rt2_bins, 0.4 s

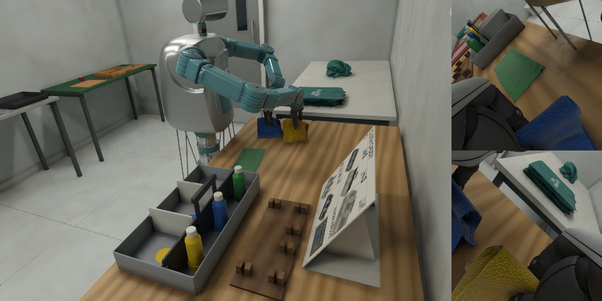R 469 14 86, 1 2 -100, 22 98 2, 0, tips 15 33 124, 21 47 124, 2 46 125. L 325 75 71, 0 -2 -100, 23 97 -2, 0, tips 15 -28 124, 21 -42 123, 4 -43 124. Base. Camera 488 -1412 678, -24 86 -45, 97 22 -9

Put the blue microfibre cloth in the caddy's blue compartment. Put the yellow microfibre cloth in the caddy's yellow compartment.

0 136 122 203 129 129 130 255 128 128 128 128 128 128 128 128 128 127 124 191 128 128 132 255 128 128 128 128 128 128 128 128 128 128 128 128
